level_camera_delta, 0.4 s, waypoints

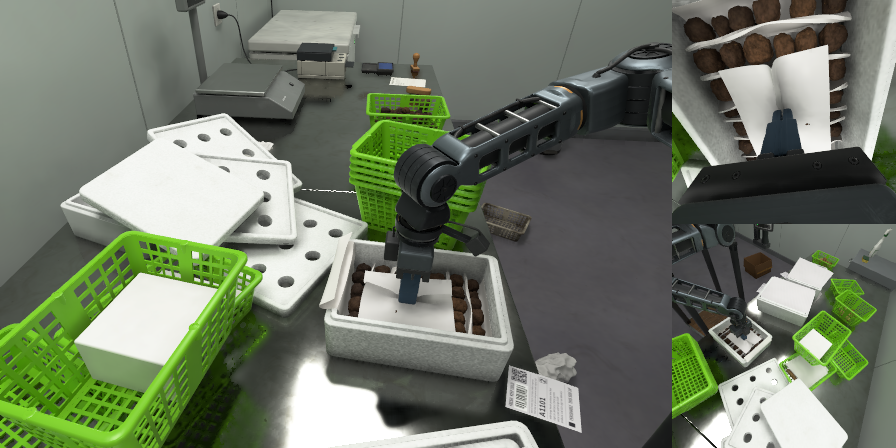R 127 509 516, 0 100 0, -18 0 -98, 2. Camera 1369, 1 58 81, 100 -1 0

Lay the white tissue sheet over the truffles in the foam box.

R501502500499500499529
